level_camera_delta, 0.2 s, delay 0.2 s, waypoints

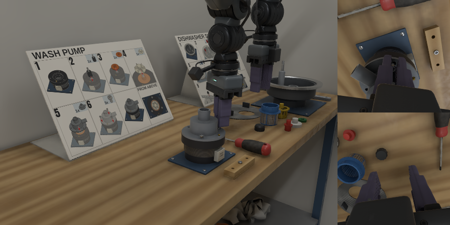R 271 224 946, 0 100 0, -71 -1 -70, 46. L 136 278 792, 0 100 0, 35 0 -94, 9. Base. Camera 374, 0 31 95, 100 0 0

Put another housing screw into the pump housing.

R501500500500501500500 L501504498500498499491 B500500500
